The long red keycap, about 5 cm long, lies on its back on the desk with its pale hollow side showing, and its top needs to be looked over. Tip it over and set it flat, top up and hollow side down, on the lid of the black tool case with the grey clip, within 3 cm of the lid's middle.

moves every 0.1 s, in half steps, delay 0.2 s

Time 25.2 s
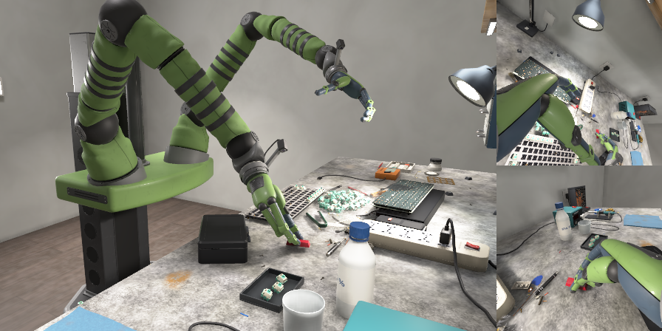C513 R521579435557580483475497403000t517534646i515560643m506534576e428469466 L558515507457542420413457524118t515527641i523390644m506390644e500451627

R499482502
hold
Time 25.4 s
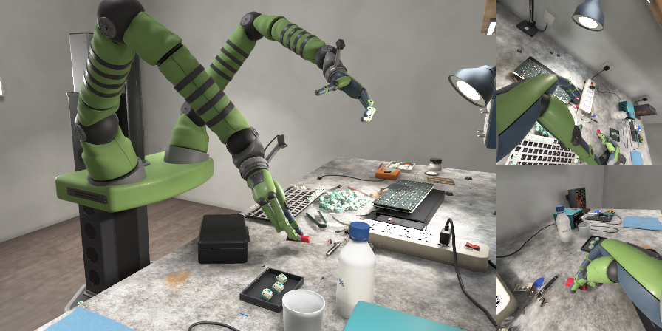C513 R521577435557580483475497403000t517534646i515560643m506534576e427468467 L558515507457542420413457524118t515527641i523390644m506390644e500451627

hold
hold
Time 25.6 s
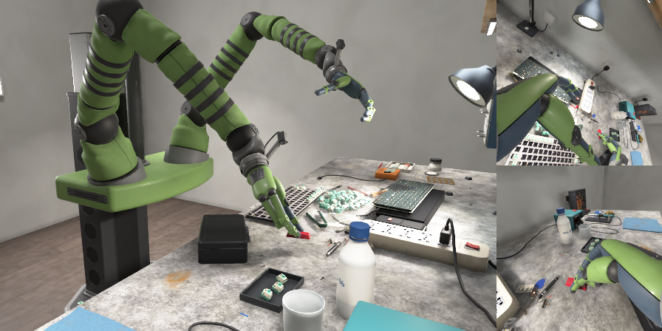C513 R521575435557580483476497403000t517534646i515560643m506534576e426467467 L558515507457542420413457524118t515527641i523390644m506390644e500451627

R490488500498502499500
R480478499
R466464501
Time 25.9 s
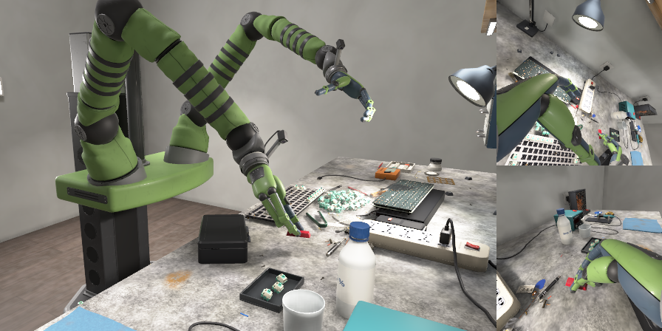C513 R521575435557580483476497403000t517534646i515560643m506534576e426467468 L558515507457542420413457524118t515527641i523390644m506390644e500451627

R455456502500502500500
R438448503
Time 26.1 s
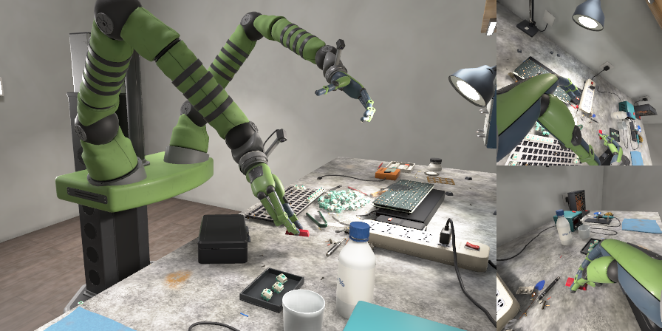C513 R520573435558580482475496403000t517534646i515560643m506534576e425466468 L558515506457542420413457524118t515527641i523390644m506390644e500451627

R423446502500504500500
R409456503
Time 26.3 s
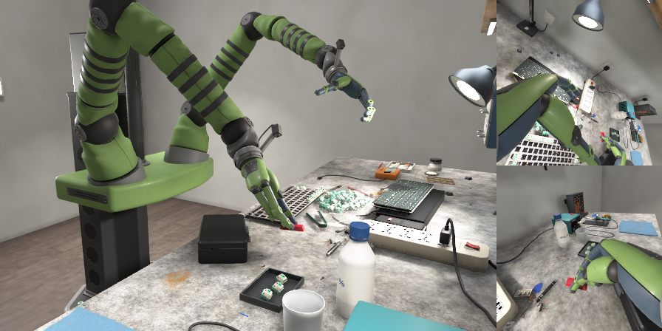C513 R518571434558580482475496403000t517534646i515560643m506534576e421463469 L558515506457542420413457524118t515527641i523390644m506390644e500451627

R402470503502504501500
R399486503502504501500
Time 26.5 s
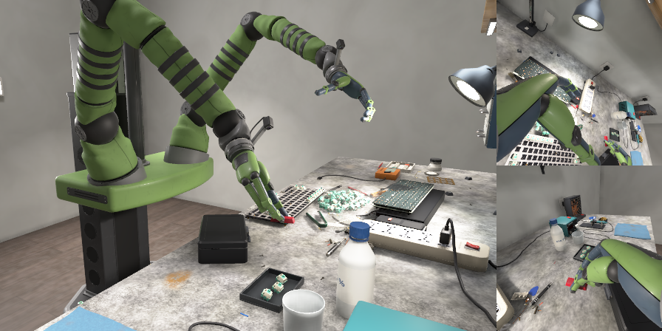C513 R513567435558580481474496404000t517534646i515560643m506534576e416459471 L558515507457542420413457524118t515527641i523390644m506390644e500451627

R405496502
R416504501500504500500
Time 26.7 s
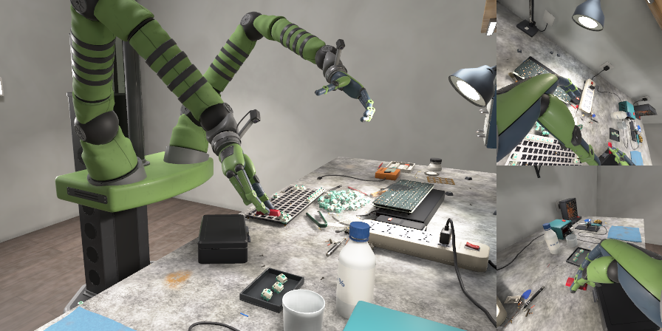C513 R503563435557580481473496404000t517534646i515560643m506534576e409455473 L558515507457542420413457524118t515527641i523390644m506390644e500451627

R426510502
R439514502
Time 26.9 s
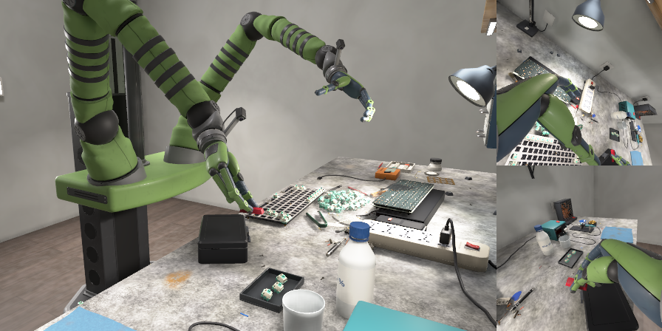C513 R495562435557580480472497404000t517534646i515560643m506534576e404452475 L558515507457542420413457524118t515527641i523390644m506390644e500451627

R449516502500502500500
R460516501
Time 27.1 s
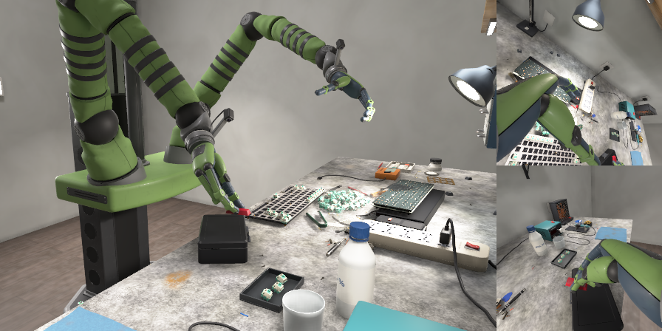C513 R489563435557580480471497404000t517534646i515560643m506534576e400450476 L558515507457542420413457524118t515527641i523390644m506390644e500451627

R470514502
R480508502
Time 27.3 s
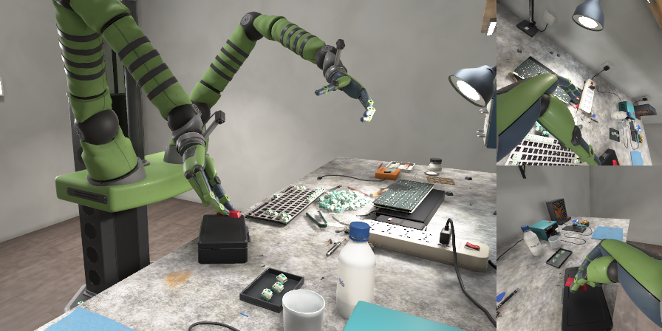C513 R484565435557580479470497405000t517534646i515560643m506534576e398450476 L558515507457542420413457524118t515527641i523390644m506390644e500451627

hold
hold
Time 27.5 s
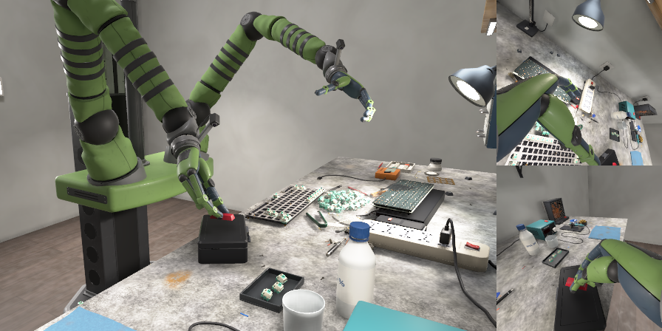C513 R482566435557580479470497405000t517534646i515560643m506534576e398450476 L558515506457542420413457524118t515527641i523390644m506390644e500451627

hold
hold
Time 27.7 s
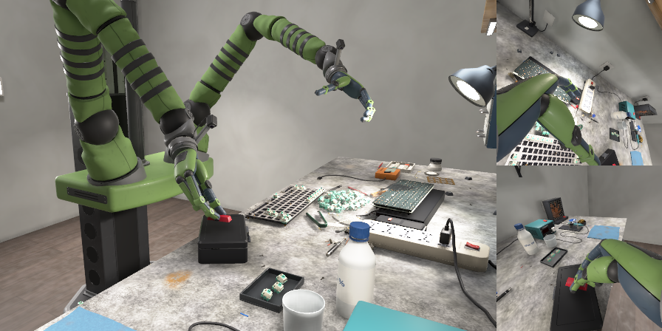C513 R480566435557580479470497405000t517534646i515560643m506534576e397450476 L558515506457542420413457524118t515527641i523390644m506390644e500451627

R503504500
R507512501
R508516499
